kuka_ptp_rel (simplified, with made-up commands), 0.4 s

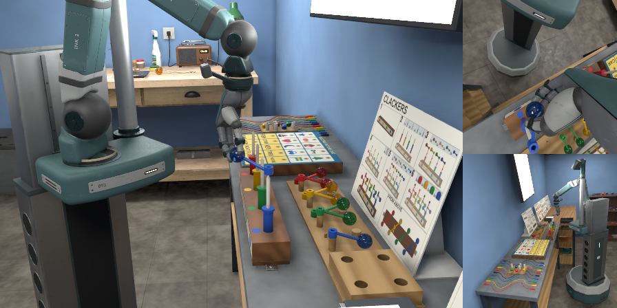R joints -32 4 118 60 -129, 402 171 225, 54 -21 -81, -78 24 -58, 26, tips 15 25 124, 24 65 126, 6 66 125. Torso joints 618. Base. Camera 1101 -461 541, -71 63 -32, 67 74 -2

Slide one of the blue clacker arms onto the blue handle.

PTP_REL {A1 1.42, A2 -0.22, A3 0.83, A4 -0.26, A5 -7.34}
GRIP(10.9)
